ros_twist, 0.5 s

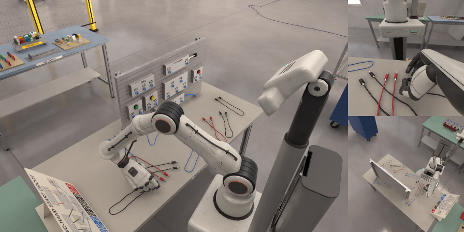R 462 19 24, -22 -49 -84, -91 40 1, 10, tips 24 44 155, 25 89 157, 9 62 105, -14 57 94, -30 55 85. Base. Camera -31 654 1093, 40 -67 -63, -85 -52 1

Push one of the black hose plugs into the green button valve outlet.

twist: {linear: {x: -0.007, y: -0.027, z: -0.044}, angular: {x: 0.00, y: 0.00, z: 0.00}}
gripper: {position: 0.010}
thumb: {thumb_x: 0.000, thumb_y: 0.000, thumb_z: 0.000}
index: {index_x: 0.000, index_y: 0.000, index_z: 0.000}
middle: {middle_x: 0.000, middle_y: 0.000, middle_z: 0.000}
ring: {ring_x: 0.000, ring_y: 0.000, ring_z: 0.000}
little: {little_x: 0.000, little_y: 0.000, little_z: 0.000}
cmd_vel: {linear: {x: 0.000, y: 0.000}, angular: {z: 0.000}}
